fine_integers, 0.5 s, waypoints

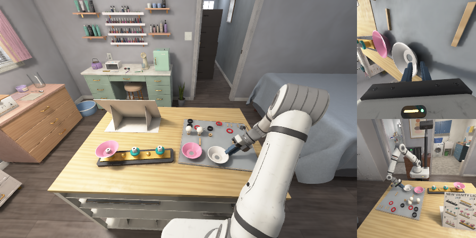R 498 -127 870, -9 61 -79, 10 -78 -62, 20. Base. Camera 9 153 1514, 78 2 -63, 3 -100 0
49810,-12695,86957,-24737,-1654,686,2023,0,0,0

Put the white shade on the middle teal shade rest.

49707,-11637,85574,-24736,-1654,688,2023,1,-1,1
